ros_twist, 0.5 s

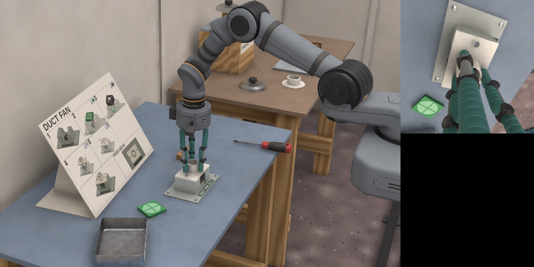R 640 -42 893, 0 0 -100, -49 -87 0, 36. Base. Camera 2 1384 1792, 35 -82 -45, -91 -40 2

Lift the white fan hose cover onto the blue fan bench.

twist: {linear: {x: 0.000, y: 0.000, z: 0.018}, angular: {x: 0.00, y: 0.00, z: 0.00}}
gripper: {position: 0.027}
cmd_vel: {linear: {x: 0.000, y: 0.000}, angular: {z: 0.000}}
